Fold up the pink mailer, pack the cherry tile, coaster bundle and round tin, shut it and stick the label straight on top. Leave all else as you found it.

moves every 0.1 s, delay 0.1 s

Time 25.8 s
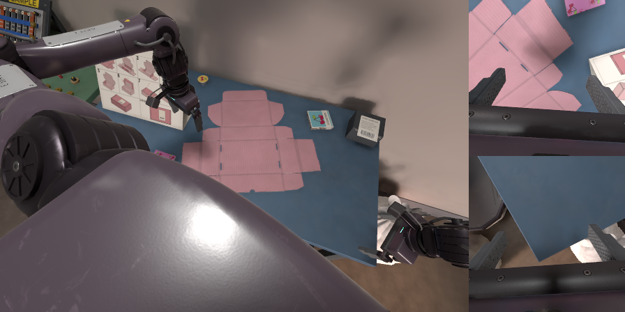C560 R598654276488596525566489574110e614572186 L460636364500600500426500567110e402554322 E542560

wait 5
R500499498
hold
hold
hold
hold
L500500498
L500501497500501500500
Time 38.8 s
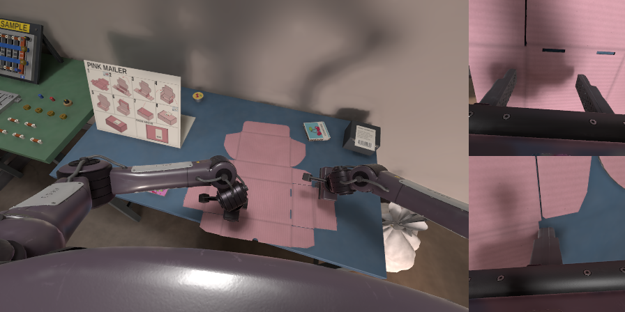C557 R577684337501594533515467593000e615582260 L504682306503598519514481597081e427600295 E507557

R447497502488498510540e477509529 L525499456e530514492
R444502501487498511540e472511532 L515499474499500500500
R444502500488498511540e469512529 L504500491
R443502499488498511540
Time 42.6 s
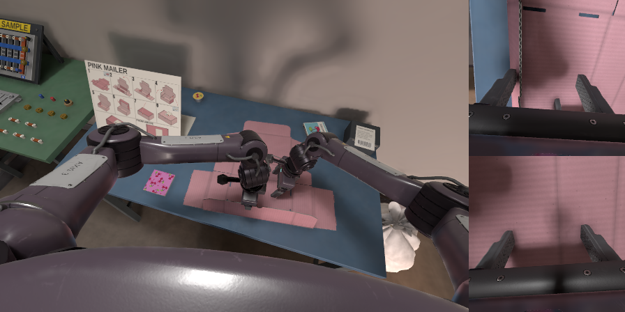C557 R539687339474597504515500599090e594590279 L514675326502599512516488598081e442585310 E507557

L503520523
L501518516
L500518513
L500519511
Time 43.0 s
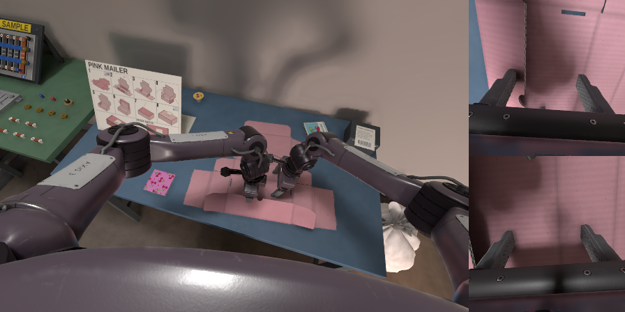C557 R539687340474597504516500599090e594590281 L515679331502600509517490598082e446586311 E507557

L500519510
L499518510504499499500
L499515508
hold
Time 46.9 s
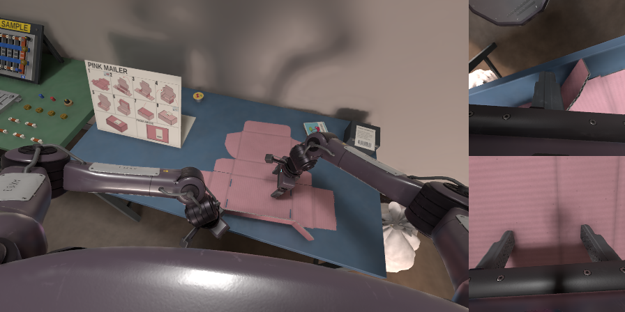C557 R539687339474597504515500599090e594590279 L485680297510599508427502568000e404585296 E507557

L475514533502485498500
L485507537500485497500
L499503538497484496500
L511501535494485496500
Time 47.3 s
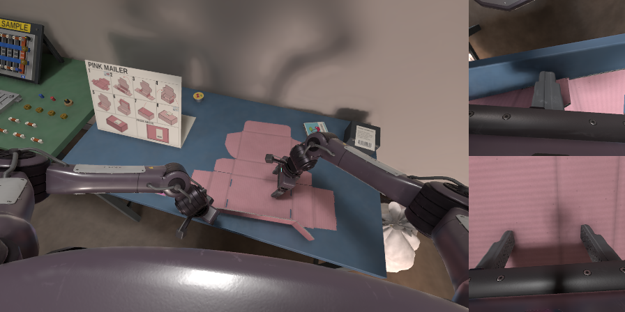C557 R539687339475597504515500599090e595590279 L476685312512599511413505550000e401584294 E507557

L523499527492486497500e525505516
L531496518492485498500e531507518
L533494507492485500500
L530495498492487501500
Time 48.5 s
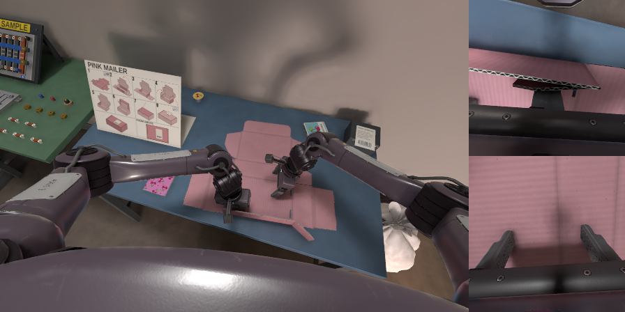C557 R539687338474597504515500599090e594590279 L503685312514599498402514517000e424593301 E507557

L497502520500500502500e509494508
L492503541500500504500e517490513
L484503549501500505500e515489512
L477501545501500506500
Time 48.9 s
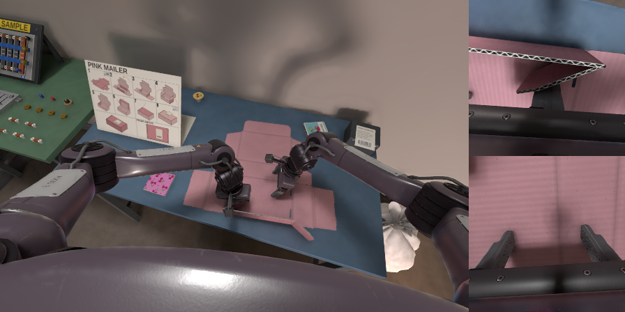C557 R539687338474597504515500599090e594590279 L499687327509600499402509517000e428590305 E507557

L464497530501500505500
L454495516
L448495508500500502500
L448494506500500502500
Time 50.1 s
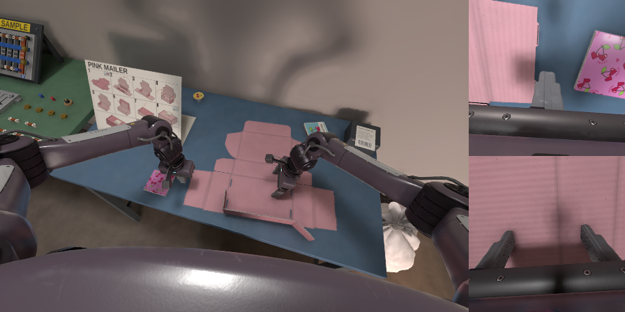C557 R539687338475597504515500599090e595590279 L451681340500600500401500517000e400578297 E507557

L501507500
L502514500
L503516500
L504514501
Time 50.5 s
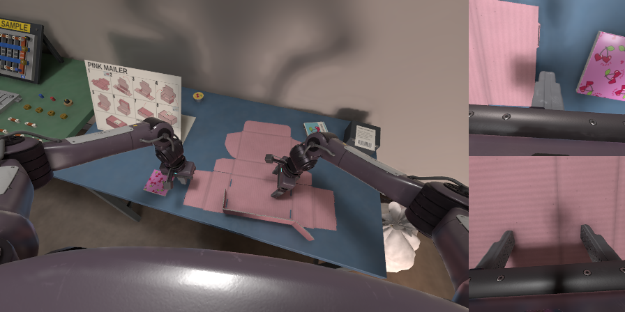C557 R539687338475597504515500599090e595590279 L451686340500600500401500517000e402580298 E507557

L506509499
L510502498
L508496498499500496500
L507491499499501492500
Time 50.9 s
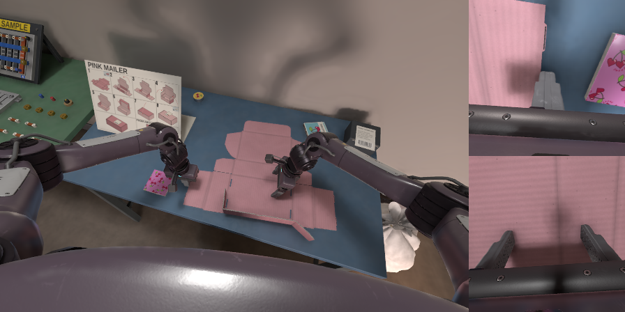C557 R539687338475597504515500599090e595590279 L453688339500600500401500517000e404581298 E507557

L510483498498501488500e487490495
L513476498498500486500
L520473497498500485500
L523474497497501485540
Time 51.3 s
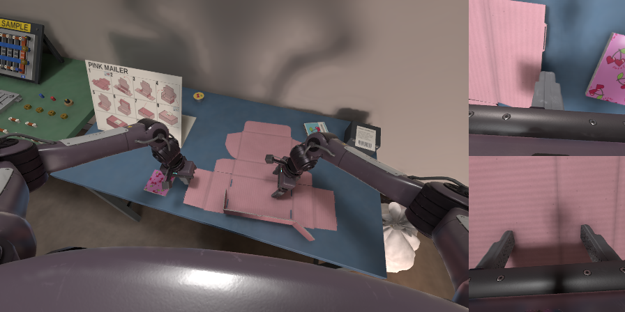C557 R540688338475597504515500599090e595590279 L456681339516599497403517517000e397577294 E507557

L509482499498501487540
L493492502499500490540
L493499505499500494540
L501503505499500497540
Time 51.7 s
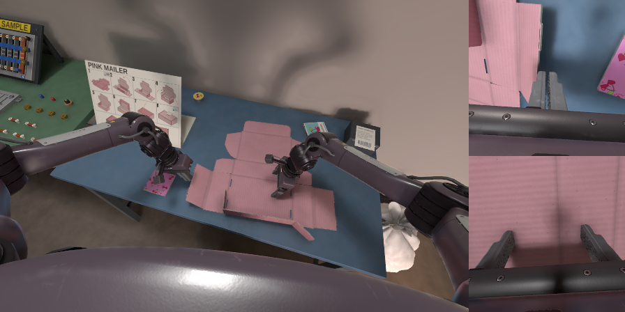C557 R539687339475597504515500599090e594590279 L456675339532594495407533516018e393576292 E507557

L505502503
hold
hold
hold
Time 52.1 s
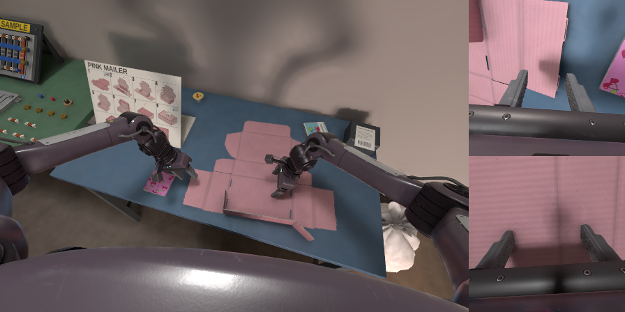C557 R539687338475597504515500599090e594590279 L457676340534594494408535516051e394576292 E507557

L504509499
L509519498
L511523497
L510521497
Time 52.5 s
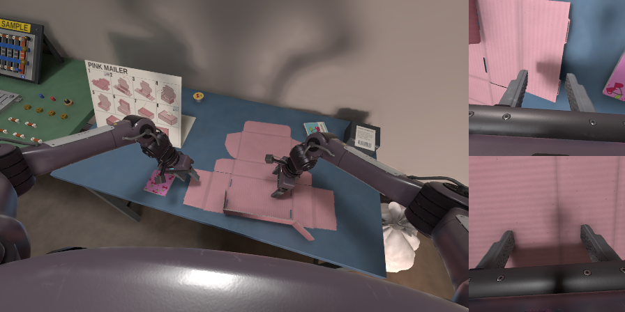C557 R539687338475597504515500599090e595590279 L460681340534594494408535516051e397580293 E507557

L510512497
L509503498
L506493499
L506485499500500499473
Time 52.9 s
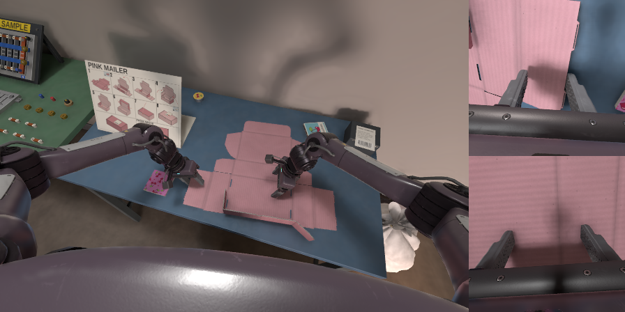C557 R540688338475597504515500599090e595590279 L463685339533594494407534516051e399581294 E507557

L509482498
L512482498500500500460
L514485497500500499460e500494504
L514490497500500499460
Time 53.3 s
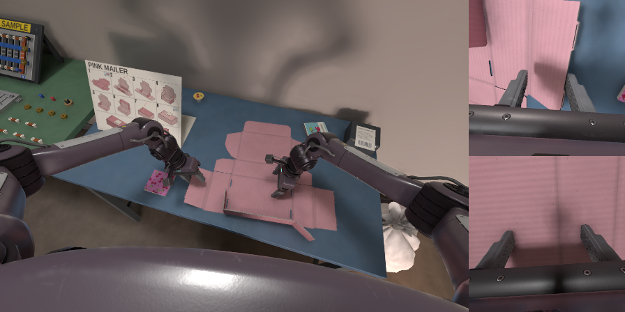C557 R540688338475597504515500599090e595590279 L465678339533594494407533516050e398579294 E507557

L513495498500500499465
L511499498
hold
L503500499500500500497
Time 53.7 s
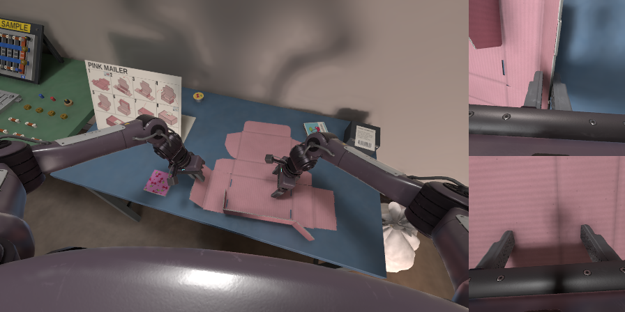C557 R539687338475597504515500599090e595590279 L469676338533594495407534516008e398579295 E507557

L502499499500500500492
L497500500
L498498500500500502500
L503485499501500507500
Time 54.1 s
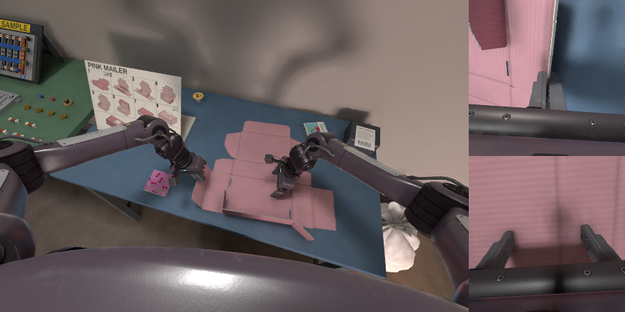C557 R539687338474597504515500599090e594590279 L470676338534594494408535516002e398579295 E507557

L509471498502500512500
L516467497502500516500
L522468496503500518518e533490529
L527472495503501519500e545483536
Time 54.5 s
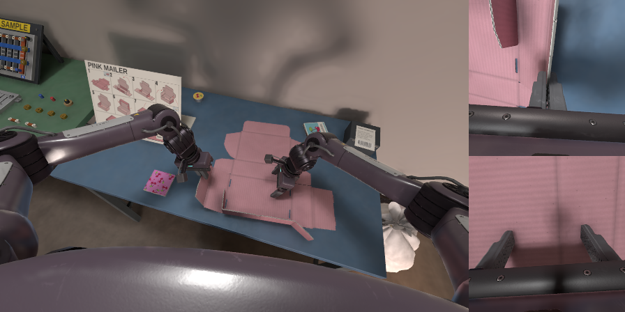C557 R538687338474597504515500599090e594590279 L476665337517599498403517516002e407576303 E507557

L527477496503501518528e554476537
L516486498502500511500e536482522
L506495499500500504500
hold
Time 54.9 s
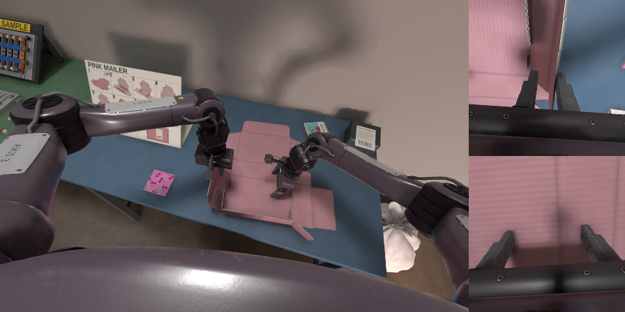C557 R538687338474596504515500599090e594590279 L484657335496600501401496516030e420569313 E507557

L498498501500501499500
L487486510499501495500e481482498
L477477521499500492470e470467496
L481488534e490478501
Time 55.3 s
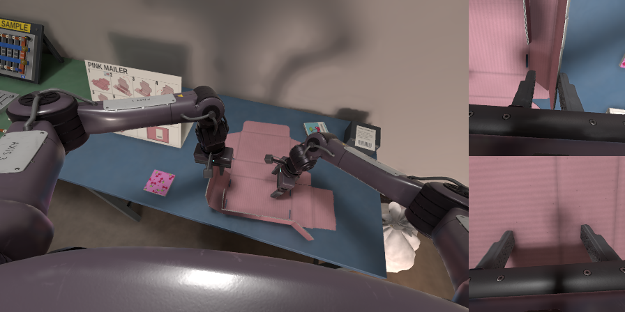C557 R538687338474596504515500599090e594590279 L481653338501600500402501517030e413561312 E507557

L491507544499500500500e517496508
L497520546500500503500e531506511
L499528540501500503500e533510509
L498538523501500502500e530517506
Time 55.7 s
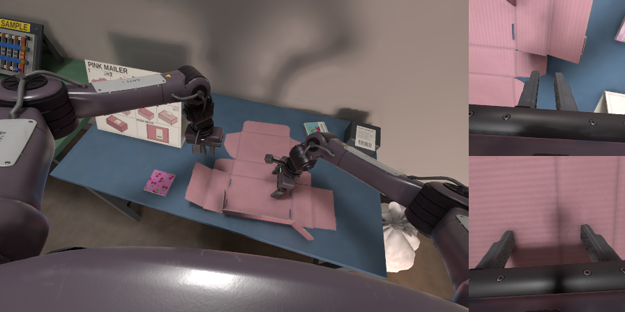C557 R538687338474596504515500599090e595590279 L477657357501600499401501517006e424562315 E507557

L497547509
L498552501
L498549499
L500530499
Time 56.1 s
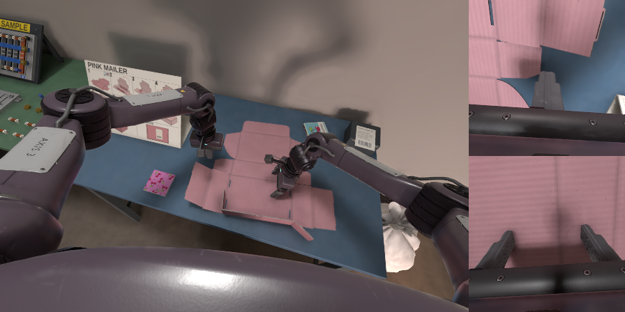C557 R539687338474596504515500599090e595590279 L476681361500600500401500517000e433573314 E507557

L500510499
hold
hold
L500505499
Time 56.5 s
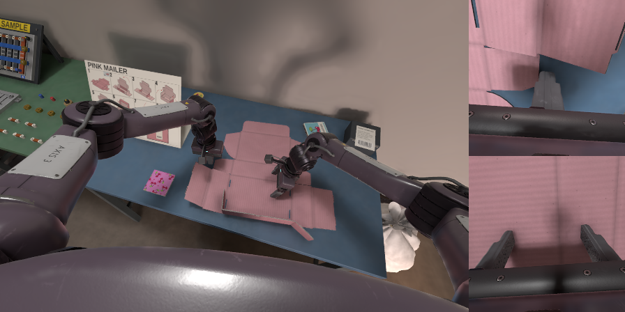C557 R538687338474596504515500599090e594590279 L476683361500600500401500517000e434574314 E507557

L500511498
L499513498
L499511498
L504507498
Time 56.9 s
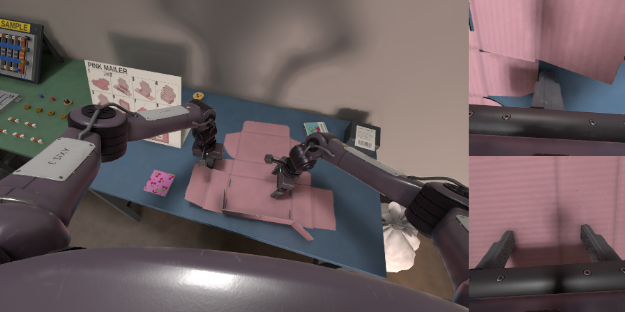C557 R538687338474596504515500599090e594590279 L475688361500600500401500517000e436577313 E507557

L508502498
L508496499
L505492499500499500500
L505488499
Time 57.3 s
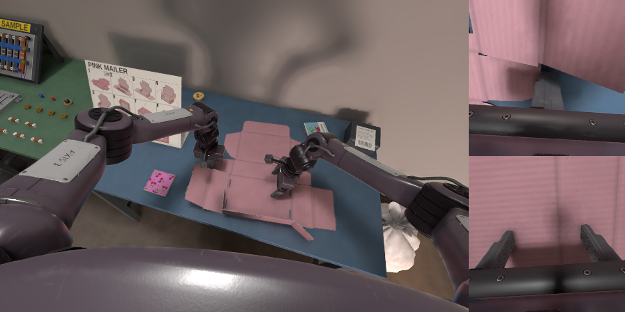C557 R539687338474597504515500599090e595590279 L477688361499600500401499517000e437577313 E507557

L506485499
L508482499e497489504
L510480498e498488505
L513480498
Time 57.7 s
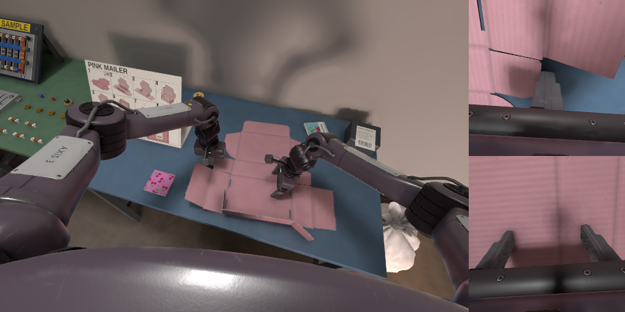C557 R539687338474597504515500599090e595590279 L478681360499600500401499516000e435572315 E507557

L517480497
L524480496
L529483495
L533488495
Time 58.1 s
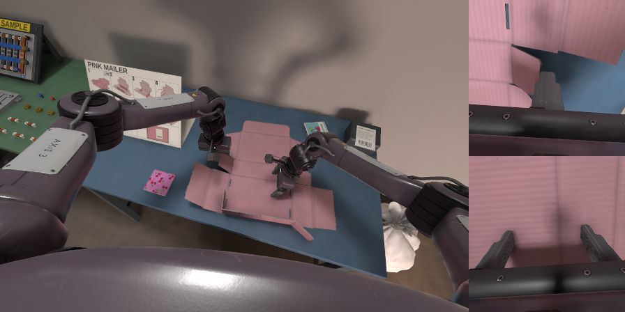C557 R539687338474597504515500599090e595590279 L488672359500600500401500516000e438569316 E507557

L532493495
L532499494
L532505494
L529512494
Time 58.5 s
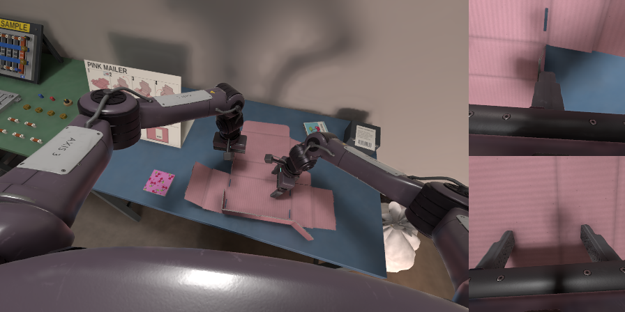C557 R538687338474596504515500599090e595590279 L500671357500600500401500516000e449571316 E507557

L526517495
L522523496
L518525497
L511522498
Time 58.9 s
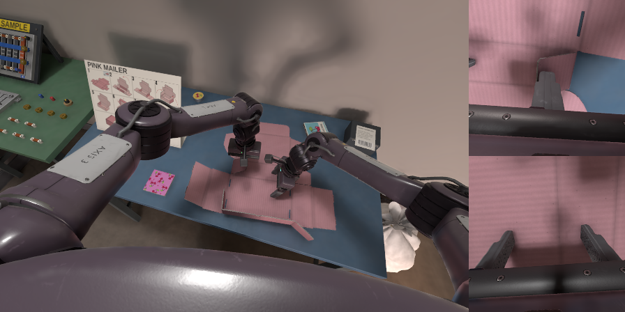C557 R538687338474596504515500599090e594590279 L511679355500600500401500516000e463577311 E507557

L506515498
L505504496
L505496493500501500540
L501496487501500500540e485496506
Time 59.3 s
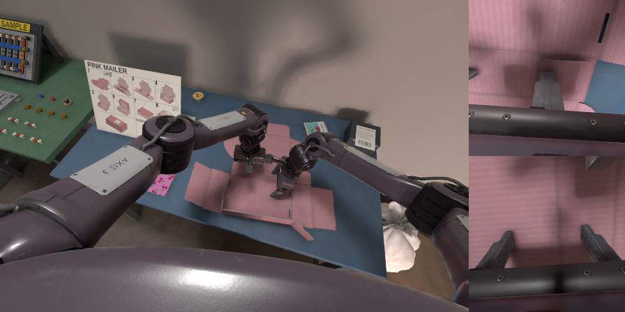C557 R538687338474596504515500599090e594590279 L514684354500600500401500517000e467578309 E507557

L498500480502500500540
L496502476502500499540
L496502476502500499540
L496501476502500500540
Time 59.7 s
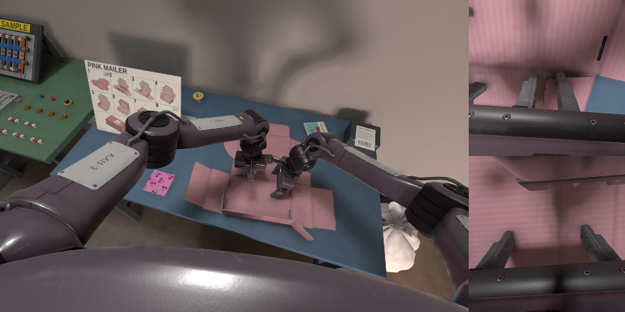C557 R538687338474596504515500599090e594590279 L514684345500600503401500517038e456579312 E507557

L497501477502500500539
L498502477502500499500
L498503478502500499500
L498507486e497502499
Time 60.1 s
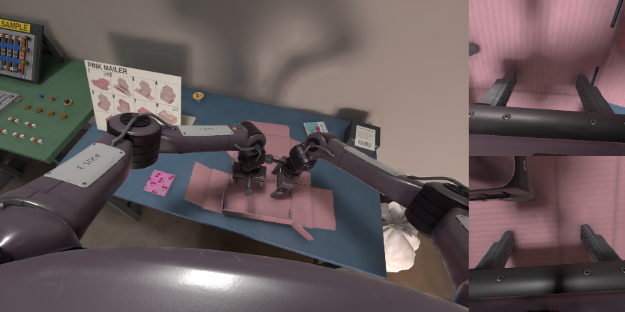C557 R538687338474596504515500599090e594590279 L513685334501600507401500517084e448581312 E507557

R502507496500500499460 L498510495
R502489496500502499460 L500511499
R504468494500505499460 L500511499
R509458484502510499500 L499510498
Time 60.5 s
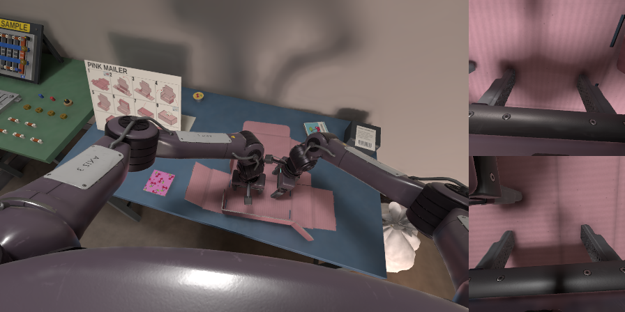C557 R539683337475597504517500599090e598589277 L512688332501600507401500517084e449582311 E507557

R516464469501514498500
R519469462501516498460
R518471460501516498460e531485470
R512478457500517498460
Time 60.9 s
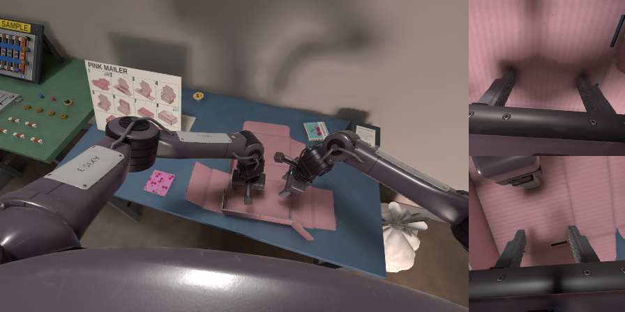C557 R546666322480597513541496591036e613583264 L512688333501600507401500517084e449582312 E507557

R506487453499518497465
R501495450498518497500
R499500450498518497500
R499504453498518497500
